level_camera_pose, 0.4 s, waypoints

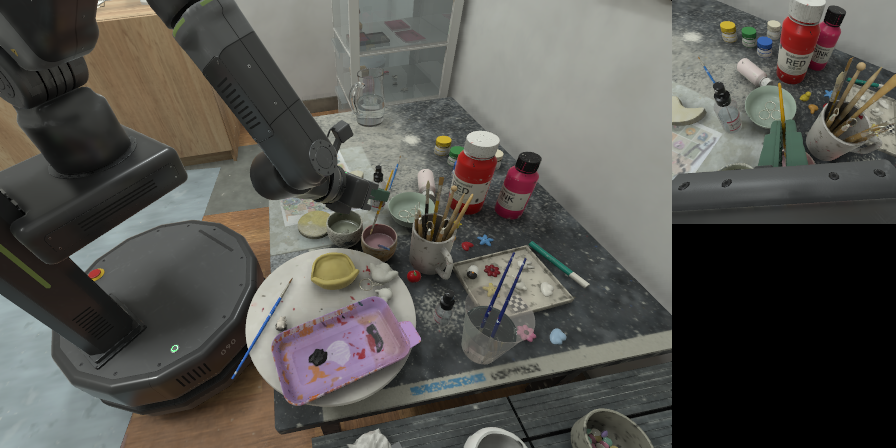R 58 409 482, 71 58 40, 61 -21 -76, 4. Camera 548, -5 71 71, 100 7 0
R515602371571558540561479424004

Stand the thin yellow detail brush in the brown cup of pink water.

R515614370570558541561479424001
